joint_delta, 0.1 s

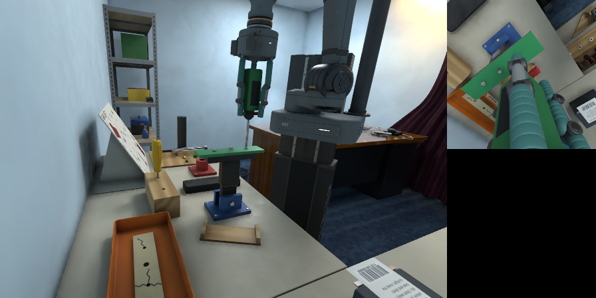R joints -38 76 -5 123 -20 71 59, 368 -54 1104, 1 -2 -100, -90 44 -2, 48. Torso joints 813. Base. Camera 908 242 1169, -78 -55 -28, -59 81 5

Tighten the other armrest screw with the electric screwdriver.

R502499499497497509501491 B500500500
